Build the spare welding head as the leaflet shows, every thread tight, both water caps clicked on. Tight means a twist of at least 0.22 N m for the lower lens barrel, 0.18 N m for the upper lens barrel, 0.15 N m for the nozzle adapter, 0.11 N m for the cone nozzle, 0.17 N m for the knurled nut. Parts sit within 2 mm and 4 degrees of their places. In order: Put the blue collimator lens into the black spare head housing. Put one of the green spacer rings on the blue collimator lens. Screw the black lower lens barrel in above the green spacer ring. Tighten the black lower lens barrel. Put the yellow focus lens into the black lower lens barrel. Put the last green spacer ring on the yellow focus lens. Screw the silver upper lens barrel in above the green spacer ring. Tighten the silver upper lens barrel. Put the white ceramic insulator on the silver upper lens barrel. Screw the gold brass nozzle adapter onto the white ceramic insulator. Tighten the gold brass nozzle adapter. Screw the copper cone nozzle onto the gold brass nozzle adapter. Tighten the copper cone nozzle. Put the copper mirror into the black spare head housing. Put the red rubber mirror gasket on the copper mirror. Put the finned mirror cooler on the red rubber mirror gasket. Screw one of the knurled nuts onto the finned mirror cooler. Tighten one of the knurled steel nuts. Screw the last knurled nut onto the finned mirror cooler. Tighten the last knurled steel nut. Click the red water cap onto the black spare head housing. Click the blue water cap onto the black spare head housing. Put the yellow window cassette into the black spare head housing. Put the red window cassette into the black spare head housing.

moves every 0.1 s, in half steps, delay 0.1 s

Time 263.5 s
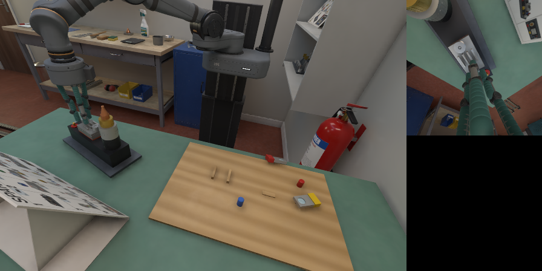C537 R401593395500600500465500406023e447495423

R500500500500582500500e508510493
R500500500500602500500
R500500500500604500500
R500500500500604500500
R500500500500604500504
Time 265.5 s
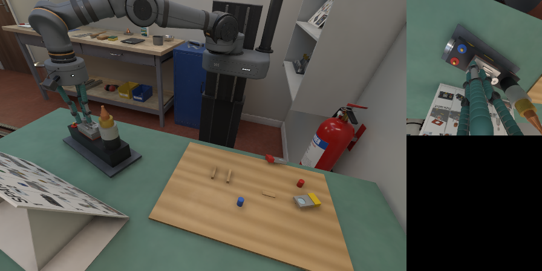C537 R401593395500600500581500559022e453508420

R498498500500604500500
R498498500500604502500
R498498500500602502500
R498498500500604500500
R498498502500604500500
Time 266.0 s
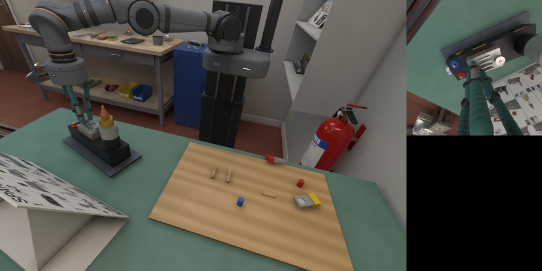C537 R401593395500600500594500466022e454514419

R498498502500602500500
R500498500500598500510e498524498
R500498500500562500509
R500500502500516500500
R502502500502460500500
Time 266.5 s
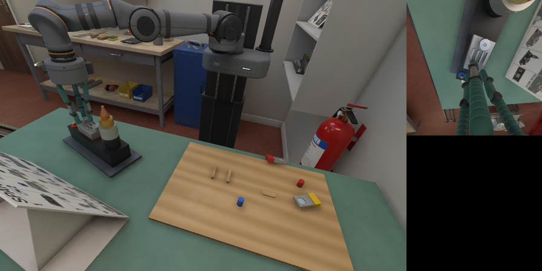C537 R401592395500600500545500411031e455519419

R500502498502418500500
R500500498500398498500
R500500502500396498500
R500500502500396500500
R500500500498396502500
